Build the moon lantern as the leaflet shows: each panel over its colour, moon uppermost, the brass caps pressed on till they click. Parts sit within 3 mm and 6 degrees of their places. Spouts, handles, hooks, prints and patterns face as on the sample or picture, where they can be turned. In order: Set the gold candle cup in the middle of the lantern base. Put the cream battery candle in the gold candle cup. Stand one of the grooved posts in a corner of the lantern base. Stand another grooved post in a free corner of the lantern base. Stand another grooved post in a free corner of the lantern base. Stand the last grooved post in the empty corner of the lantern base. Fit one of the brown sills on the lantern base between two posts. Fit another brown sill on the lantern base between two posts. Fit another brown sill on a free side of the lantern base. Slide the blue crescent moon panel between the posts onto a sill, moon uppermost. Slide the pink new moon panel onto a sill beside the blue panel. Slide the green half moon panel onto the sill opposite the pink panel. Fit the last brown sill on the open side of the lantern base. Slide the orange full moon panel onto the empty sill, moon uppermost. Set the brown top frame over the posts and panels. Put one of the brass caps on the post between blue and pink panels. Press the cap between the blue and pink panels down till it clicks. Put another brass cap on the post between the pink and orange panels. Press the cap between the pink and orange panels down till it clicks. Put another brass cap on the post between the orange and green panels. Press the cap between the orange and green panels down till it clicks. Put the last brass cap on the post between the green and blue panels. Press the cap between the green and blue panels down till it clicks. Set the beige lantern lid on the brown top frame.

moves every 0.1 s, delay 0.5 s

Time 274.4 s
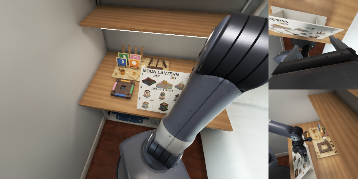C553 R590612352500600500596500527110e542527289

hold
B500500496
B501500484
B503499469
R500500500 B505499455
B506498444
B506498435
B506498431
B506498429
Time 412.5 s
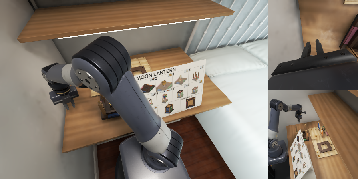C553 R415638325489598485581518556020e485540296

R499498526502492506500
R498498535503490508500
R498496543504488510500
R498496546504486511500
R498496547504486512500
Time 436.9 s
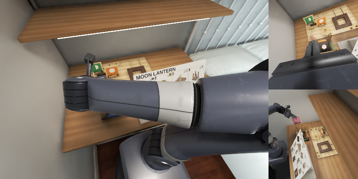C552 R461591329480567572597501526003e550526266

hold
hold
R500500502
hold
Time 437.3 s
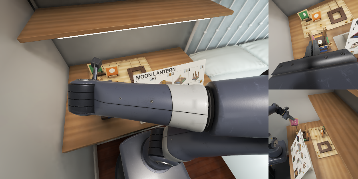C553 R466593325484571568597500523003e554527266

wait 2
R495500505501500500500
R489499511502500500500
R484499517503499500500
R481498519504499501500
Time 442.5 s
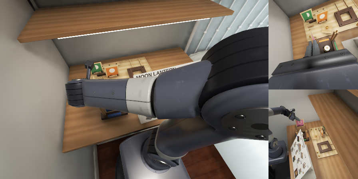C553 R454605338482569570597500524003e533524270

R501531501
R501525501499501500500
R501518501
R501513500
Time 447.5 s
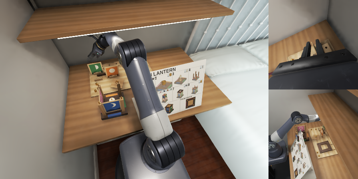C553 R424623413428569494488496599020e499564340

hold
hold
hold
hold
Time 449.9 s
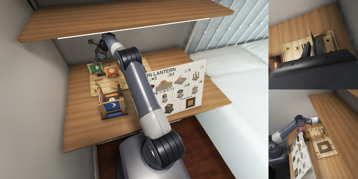C553 R428637412441579484473499596020e496575346

hold
R501490499
R501482499
R501478498499501501500
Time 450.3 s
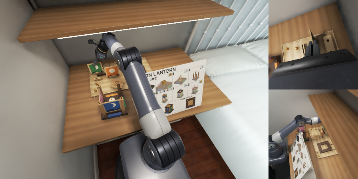C553 R428637412441579484473499596004e496575346

R500479495498502502500
R500484486496504504500
R500489475494506506500
R501489465492509508500
R502486458491511508500
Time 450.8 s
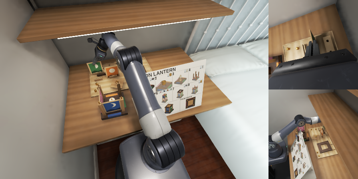C553 R428634412441579484473499596003e496574345

R504482454491513507500
R505479454493514505500
R506477455494515501500
R507478456495516497500
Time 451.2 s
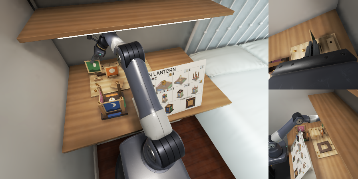C553 R427627406435574483479504598003e498565340

R507479461497517495500
R507478465497517494500
R508478468497517494500
R510478470497517494500
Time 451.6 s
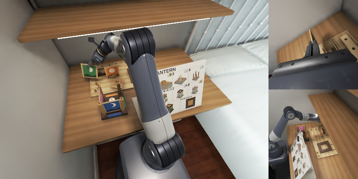C553 R428620388425565489497514599003e504546325

R513479473496517495500
R517479475496517495500
R521480478496517496500
R525481480497518496500
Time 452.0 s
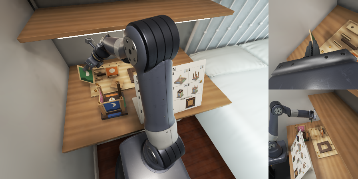C553 R431611370428569504524519595003e511532303

R529483483497518496500
R531484484497518496500
R534487486498518495500
R537488487500517495500
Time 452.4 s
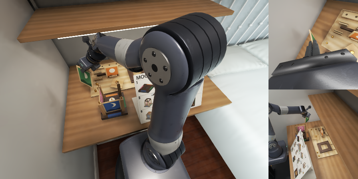C553 R436602358437575519549520585003e520526285

R543490488501517494500
R547493488502517493500
R549498488504516493500
R550502488505515493500
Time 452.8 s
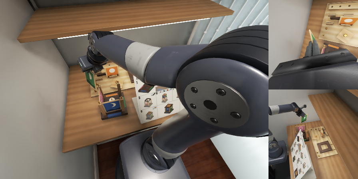C553 R448594350448580532572520567003e531524270

R548505488506514495500
R541507489506512496500
R531506492504508497500
R520504495503505499500
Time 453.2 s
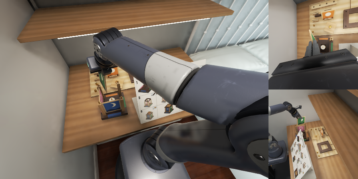C553 R466590345465583544588512546003e542526258

R510503497
R503501499
hold
hold
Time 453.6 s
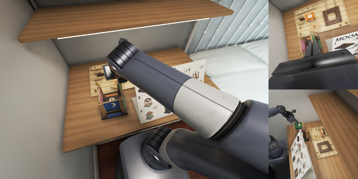C552 R486592339482580557596502528003e554531246

hold
hold
R500500501
R500501502
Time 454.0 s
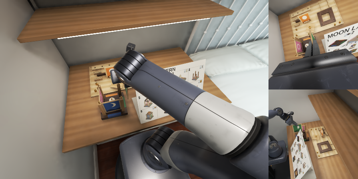C552 R492593337485578560597500523003e558533242

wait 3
R494500504501500500500
R487499507503500500500
R483499510504500501500
R482499510504499501500
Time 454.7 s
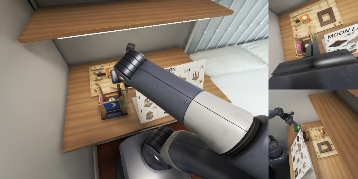C552 R492593338485579560597500523003e557533243

R486501508503499501500
R491502506
R496505503501500500500
R498508501
R500512500
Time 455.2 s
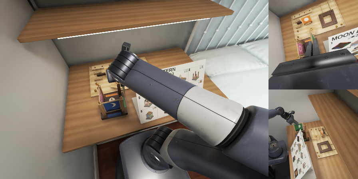C552 R487593341485576563597500523003e555531247

R501512500
R501508500
hold
hold
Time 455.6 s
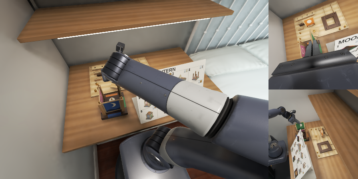C553 R482594343484574565597499524003e553529251

hold
R500503502
R500506502
R500505501
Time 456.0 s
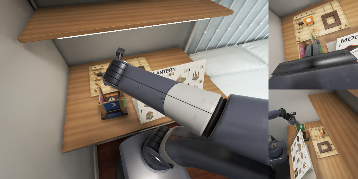C553 R482598343484574565597499524003e552529252

hold
hold
hold
R501500499
R501500497
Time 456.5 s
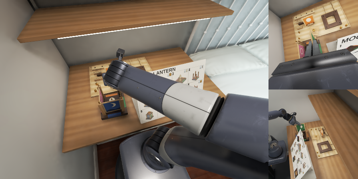C553 R482600344484574565597499524003e551528253

hold
hold
hold
R500503500
R501506500
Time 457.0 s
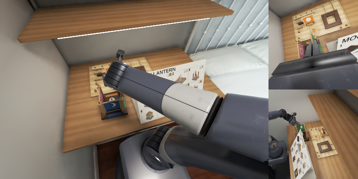C553 R482600343484574565597499524003e551528253

hold
hold
R500500500
hold
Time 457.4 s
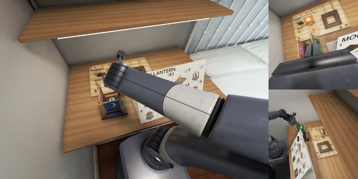C553 R482601343484574565597499524003e551529253

R500501500
R500504502498500500500
R500507505496500499500
R500508505495500499500
R500507503496500499500
R500507502
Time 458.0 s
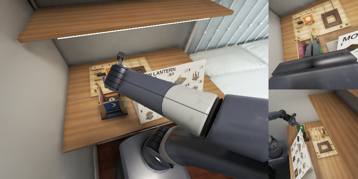C553 R482602343484574565597499524003e551528253

R500509502
R500515501
R500522501500501500500
R500529501
